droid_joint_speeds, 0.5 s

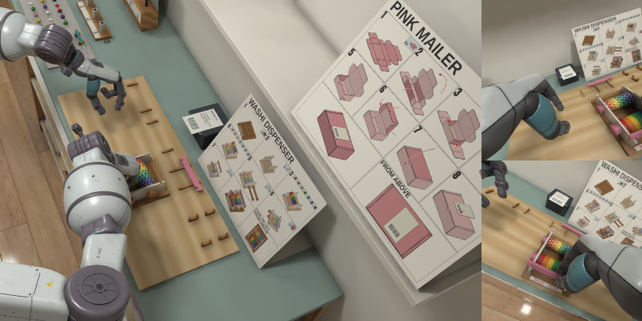R joints 103 34 -100 110 51 -70 89, 657 14 88, -21 11 -97, 98 -1 -21, 1, tips 21 46 153, 29 66 155, 6 68 154. L joints 64 58 -46 112 51 -61 53, 724 243 153, 1 -30 -95, -100 -2 0, 14, tips 22 -34 153, 23 -83 155, 9 -54 93. Torso joints 476. Base. Camera 403 -839 1388, 39 48 -79, 88 -45 16

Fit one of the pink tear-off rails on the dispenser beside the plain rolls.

[-0.10, 0.05, -0.06, 0.22, -0.65, -0.07, 0.30, 1.00, 0.000, 0.000, 0.000, 0.000, 0.000, 0.000, 0.000, 0.000, 0.000, 0.00, 0.00, 0.00, 0.00, 0.00, 0.00, 0.00, 0.88, 0.000, 0.000, 0.000, 0.000, 0.000, 0.000, 0.000, 0.000, 0.000, 0.000, 0.000, 0.000, 0.000]
